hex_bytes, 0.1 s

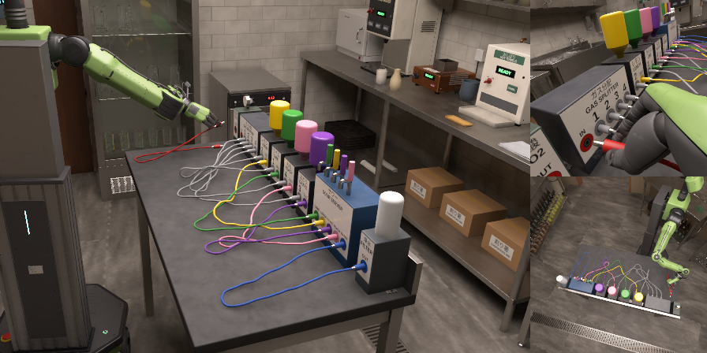R -171 718 2032, 64 67 37, 56 -9 -82, 3, tips 15 33 124, 16 58 126, 7 45 63, -10 43 56. Base. Camera 845, 2 42 91, 100 -4 0

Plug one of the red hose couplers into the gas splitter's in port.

800800800800800800FFF7FB7EE8077FA813807800800800800800800800800800
